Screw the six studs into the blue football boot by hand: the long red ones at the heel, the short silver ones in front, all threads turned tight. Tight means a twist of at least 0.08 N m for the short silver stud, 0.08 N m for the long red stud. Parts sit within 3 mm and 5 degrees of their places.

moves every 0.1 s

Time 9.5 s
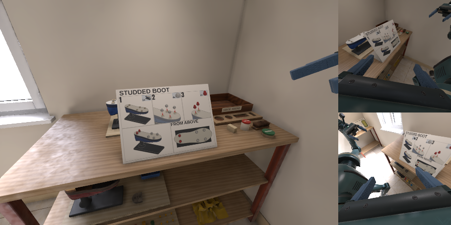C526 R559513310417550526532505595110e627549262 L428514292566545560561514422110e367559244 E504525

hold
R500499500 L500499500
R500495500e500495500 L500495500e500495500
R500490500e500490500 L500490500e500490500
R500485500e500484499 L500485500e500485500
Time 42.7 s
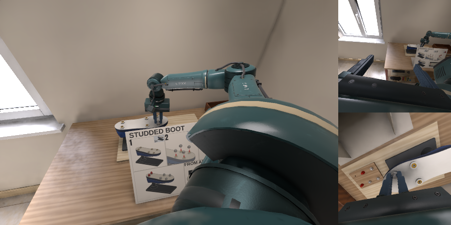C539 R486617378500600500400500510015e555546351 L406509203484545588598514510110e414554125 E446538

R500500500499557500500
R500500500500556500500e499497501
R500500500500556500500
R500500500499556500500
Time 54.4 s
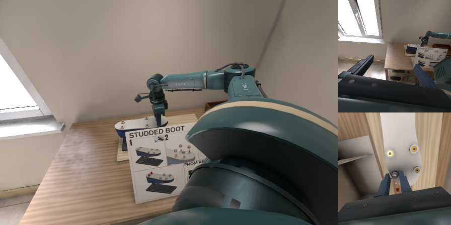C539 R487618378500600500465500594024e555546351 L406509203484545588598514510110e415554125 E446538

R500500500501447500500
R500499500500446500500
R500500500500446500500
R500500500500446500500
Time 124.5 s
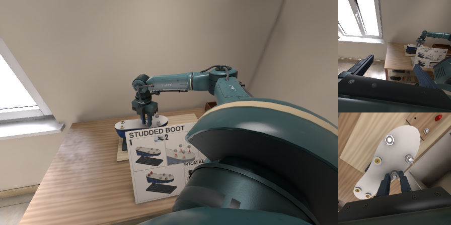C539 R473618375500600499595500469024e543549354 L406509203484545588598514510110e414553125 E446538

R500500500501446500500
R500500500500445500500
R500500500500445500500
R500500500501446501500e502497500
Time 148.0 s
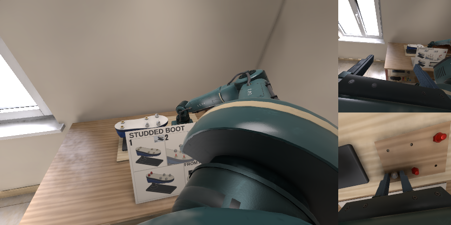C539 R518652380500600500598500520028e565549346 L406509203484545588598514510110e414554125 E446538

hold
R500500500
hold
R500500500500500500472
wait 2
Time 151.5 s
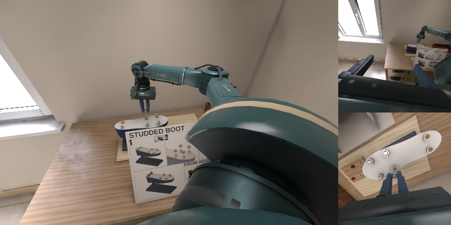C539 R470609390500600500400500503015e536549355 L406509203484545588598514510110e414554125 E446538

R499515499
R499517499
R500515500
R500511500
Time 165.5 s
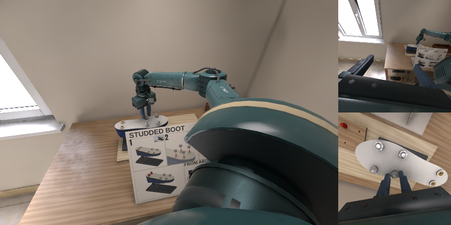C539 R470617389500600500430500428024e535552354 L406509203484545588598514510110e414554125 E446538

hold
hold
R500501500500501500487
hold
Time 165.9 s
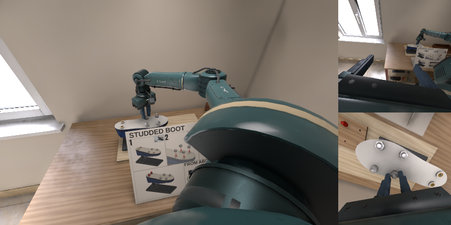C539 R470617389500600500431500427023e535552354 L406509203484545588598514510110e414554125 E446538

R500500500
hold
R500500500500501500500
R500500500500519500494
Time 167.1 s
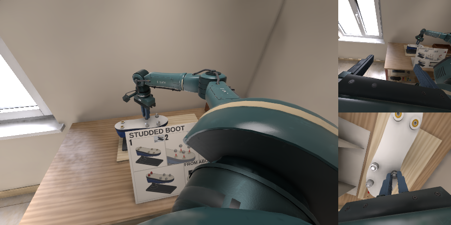C539 R470618389500600500426500567015e535553354 L406509203484545588598514510110e414554125 E446538

R501500500500557500500
R501500500500557499500e501497500
R501500500499556499500
R500500500499556500500
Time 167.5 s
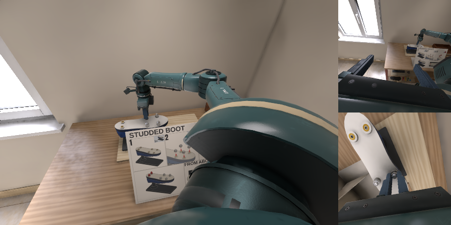C539 R470618389500600500511500599015e536553354 L406509203484545588598514510110e415554125 E446538

R500500500499556500500
R501500500499557500500
R501500500499557499500
R501500500499556499500
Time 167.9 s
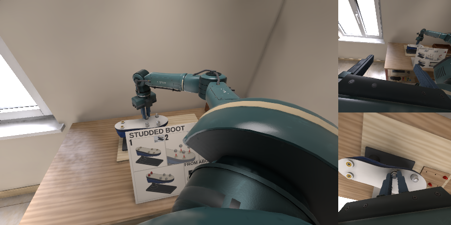C539 R470618389500600500581500559015e536554354 L406509203484545588598514510110e415554125 E446538

R500500500499557500500
R500500500500557500500
R500500500499557500500
R500500500499555500500
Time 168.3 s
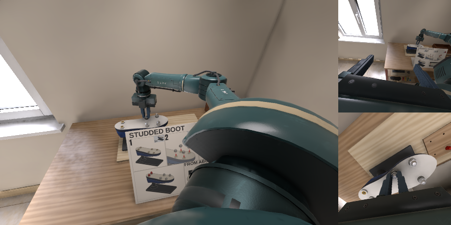C539 R470618389499600500598501479016e536554354 L406509203484545588598514510110e414554125 E446538

R500500500499556499500
R500500500499557499500e499498500
R500500500499556500500
R500500500500556500500
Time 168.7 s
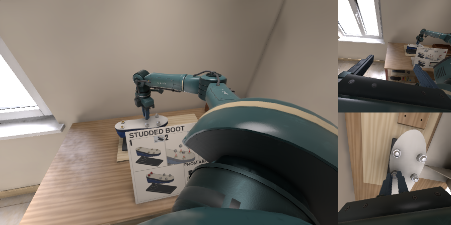C539 R470618389500600500550500413015e536554354 L406509203484545588598514510110e414554125 E446538

R500500500499555499500
R500500500499538500500
R500500500500516500500
hold
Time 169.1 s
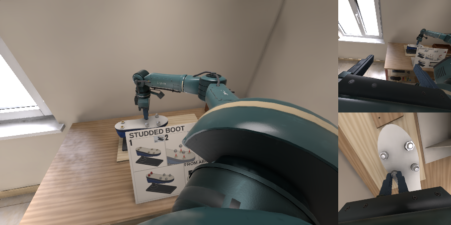C539 R470618389500600500507500400015e536555354 L406509203484545588598514510110e414554125 E446538

hold
R500500500500500500510
R500500500500500500509
hold
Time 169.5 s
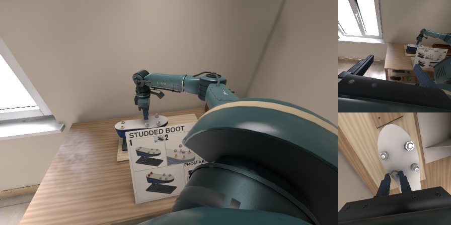C539 R470618389500600500507500400024e536555354 L406509203484545588598514510110e414554125 E446538

hold
R500500500500498500500
R500500500500482500500
R500500500500461500500
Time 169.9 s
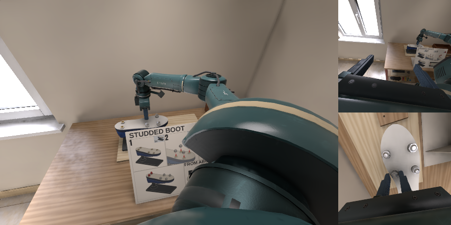C539 R470618389500600500518500402024e536555354 L406509203484545588598514510110e414554125 E446538

R500500500501449500500
R500500500501445500500
R500500500500446500500
R500500500500446500500
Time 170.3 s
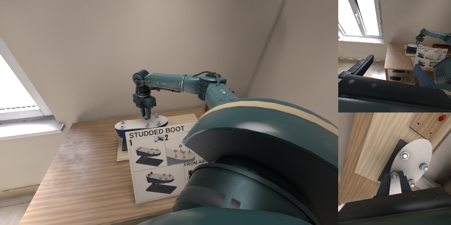C539 R470618389500600500587500451024e535555354 L406509203484545588598514510110e414554125 E446538

R500500500501446501500
R500500500501445501500
R500500500500446500500e499495501
R500500500500446500500
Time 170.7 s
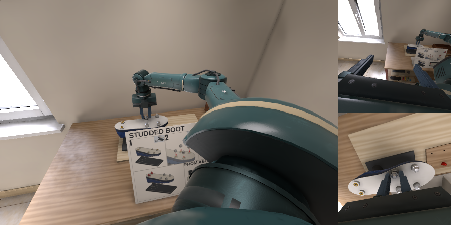C539 R470618389500600500596500529024e536554354 L406509203484545588598514510110e414554125 E446538

R500499500501446500500
R500500500501446500500
R500500500500446500500
R500500500500446500500
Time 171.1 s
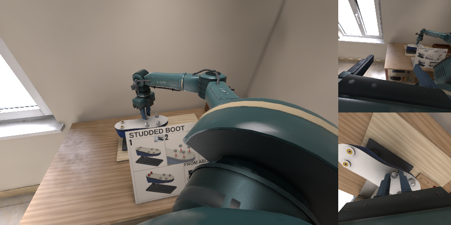C539 R470618389500600500545500589024e535553354 L406509203484545588598514510110e414553125 E446538

R500500500500446501500
R500500500500446501500
R500500500501446500500
R500500500501446500500
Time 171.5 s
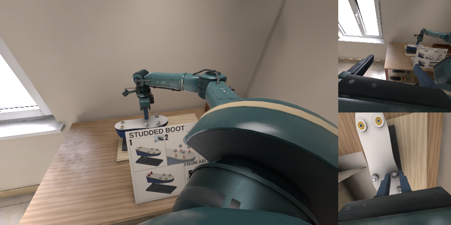C539 R470617389500600500467500594024e535553354 L406509203484545588598514510110e414553125 E446538

R500500500500446500500
R500500500500446500500
R500500500500446501500
R500500500501446501500
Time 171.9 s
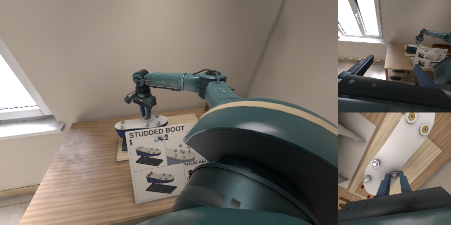C539 R470617389500600500409500542024e535553354 L406509203484545588598514510110e414554125 E446538

R500501500501446500500e501496500
R500501500501446500500
R500499500500446500500
R500499500500447500500
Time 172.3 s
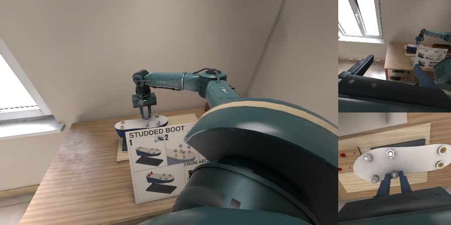C539 R470618389500600500407500463024e536552354 L406509203484545588598514510110e414554125 E446538

R500500500500464500500
R500500500500486500500
R500500500500497500500
hold
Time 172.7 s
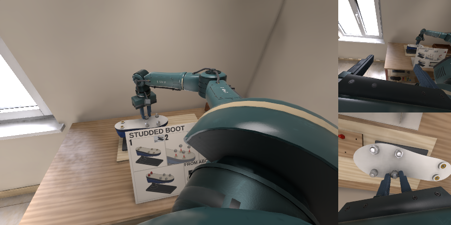C539 R470618389500600500418500443024e535552354 L406509203484545588598514510110e414554125 E446538

R500500500500500500487
hold
hold
hold
R500500500500502500500
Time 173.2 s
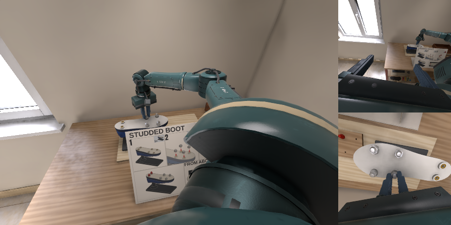C539 R470618389500600500418500443016e535552354 L406509203484545588598514510110e414554125 E446538

R500500500500519500494
R500500500500541500500
R500500500500553500500
R500500500499556500500
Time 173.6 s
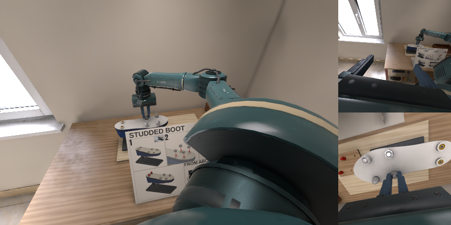C539 R470618389500600500401500489015e536553354 L406509203484545588598514510110e414554125 E446538

R500500500499557500500
R500500500499556500500
R500500500499556500500e501497500
R500500500499557499500
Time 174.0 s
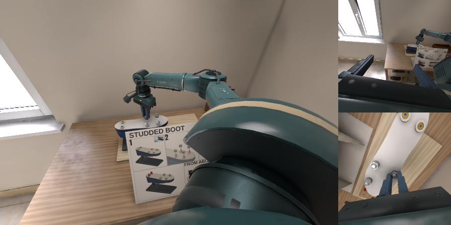C539 R470618389500600500426500567015e536553354 L406509203484545588598514510110e414554125 E446538

R500500500499557499500
R500500500500556500500
R500500500500557500500
R501500500499556500500
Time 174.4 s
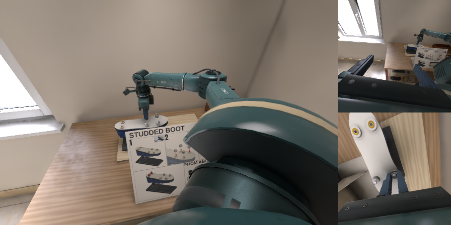C539 R470618389500600500501500600015e536553354 L406509203484545588598514510110e414554125 E446538

R501500500499556500500
R500500500499557499500
R500500500499557499500
R500500500499556500500
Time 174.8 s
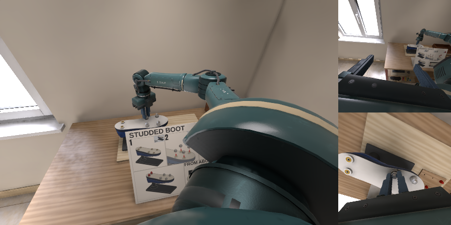C539 R470618389500600500574500567015e535554354 L406509203484545588598514510110e414554125 E446538

R500500500500557500500
R500500500499556500500
R500500500499556500500
R500500500499556499500e499499500
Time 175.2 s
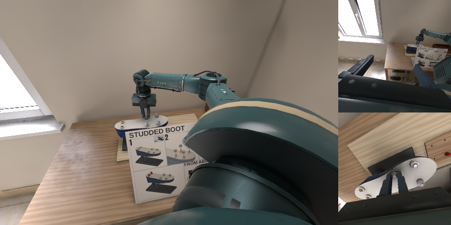C539 R470618389499600500600501500016e536554354 L406509203484545588598514510110e414554125 E446538

R500500500499556499500
R500500500499556499500
R500500500500557500500
R500500500500556500500
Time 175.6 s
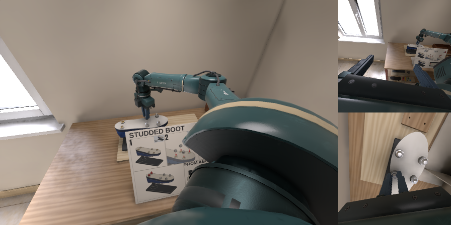C539 R470618389500600500558500418015e536555354 L406509203484545588598514510110e414554125 E446538

R500500500499537500500
R500500500500516500500
R500500500500503500500
hold
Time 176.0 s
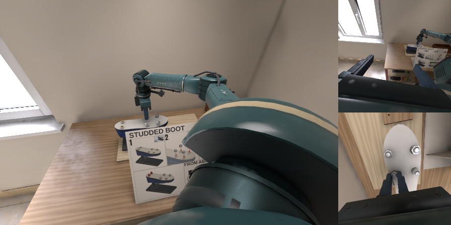C539 R470618389500600500528500404015e536555354 L406509203484545588598514510110e414554125 E446538

R500500500500500500510
R500500500500500500509
hold
hold
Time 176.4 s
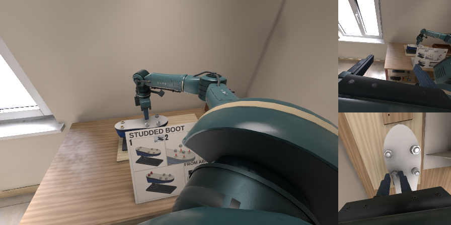C539 R470618389500600500528501404024e536555354 L406509203484545588598514510110e414554125 E446538

R500500500500498500500
R500500500500482500500
R500500500500461500500
R500500500500449500500
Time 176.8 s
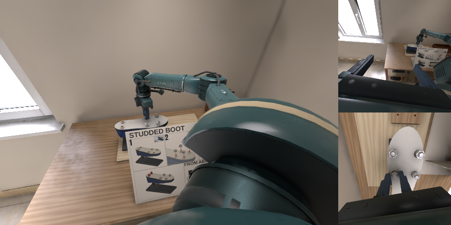C539 R470618389500600500554500416024e536555354 L406509203484545588598514510110e414554125 E446538

R500500500501446500500
R500500500501445500500e499496501
R500500500501446500500
R500500500500446500500
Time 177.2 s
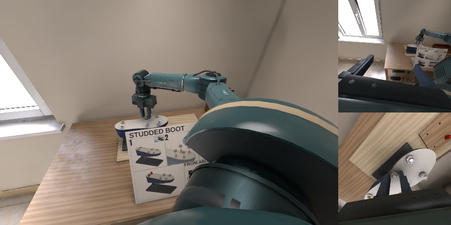C539 R470618389500600500598500480024e536554354 L406509203484545588598514510110e414554125 E446538

R500501500500446500500
R500500500500446501500
R500500500500446501500
R500500500501445500500
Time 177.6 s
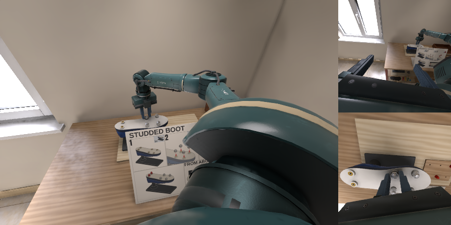C539 R470618389500600500582501557024e536554354 L406509203484545588598514510110e414554125 E446538

R500500499501446500500
R500500499500446500500
R500500500500447500500
R500500500500446501500
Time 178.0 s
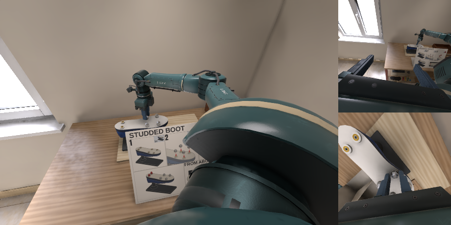C539 R470618389500600500516500599024e535554354 L406509203484545588598514510110e414554125 E446538

R500500500501446501500e501496501
R500500500501446500500
R500499501501445500500
R500500501500446500500
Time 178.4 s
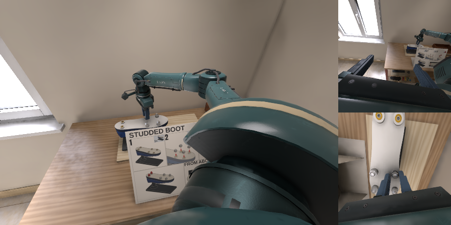C539 R470618389500600500440500580024e535553354 L406509203484545588598514510110e414553125 E446538

R500500500500446500500
R500500500500446500500
R500500500500446501500
R500500500500446501500
